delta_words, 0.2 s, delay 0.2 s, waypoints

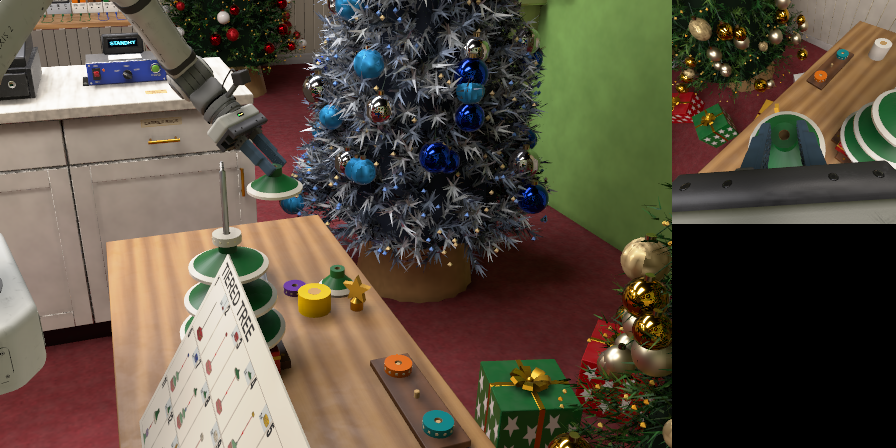R -114 427 1204, 69 64 -33, -44 1 -90, 29. Camera 1429, 0 41 91, 100 0 0

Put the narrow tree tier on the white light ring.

R left 16 up 82 near 63 tipaway 0 close 27
